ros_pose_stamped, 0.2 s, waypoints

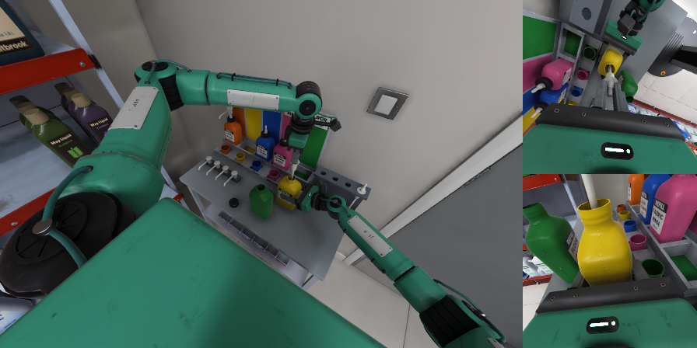R 559 194 89, 6 95 -30, 100 -6 0, 62. L 558 188 291, 0 0 -100, -98 -22 0, 13. Base. Camera 121 44 732, 54 35 -76, 55 -84 0
right_pose: {position: {x: 0.5586, y: 0.1938, z: 0.0885}, orientation: {x: -0.586, y: -0.555, z: -0.430, w: 0.404}}
right_gripper: {position: 0.0619}
left_pose: {position: {x: 0.5580, y: 0.1883, z: 0.2915}, orientation: {x: -0.780, y: 0.626, z: -0.002, w: 0.000}}
left_gripper: {position: 0.0127}
base: {forward: 0.0000, left: 0.0000, turn_left: 0.000}

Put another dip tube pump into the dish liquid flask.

right_pose: {position: {x: 0.5581, y: 0.1941, z: 0.0885}, orientation: {x: -0.587, y: -0.555, z: -0.430, w: 0.404}}
right_gripper: {position: 0.0567}
left_pose: {position: {x: 0.5578, y: 0.1885, z: 0.2444}, orientation: {x: -0.780, y: 0.626, z: -0.003, w: 0.000}}
left_gripper: {position: 0.0087}
